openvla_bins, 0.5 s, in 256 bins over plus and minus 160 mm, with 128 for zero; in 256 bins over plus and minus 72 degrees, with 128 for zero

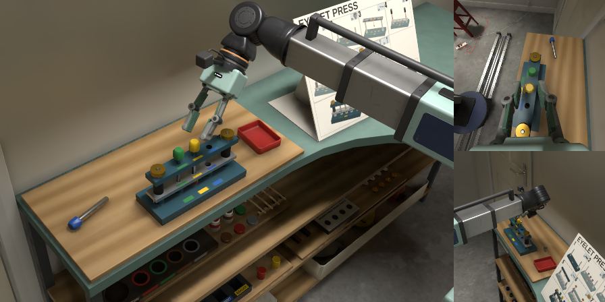R -56 -44 1056, -46 89 6, -80 -44 41, 32. Camera 842, 7 -75 -66

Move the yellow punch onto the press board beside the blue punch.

126 146 144 128 128 128 84
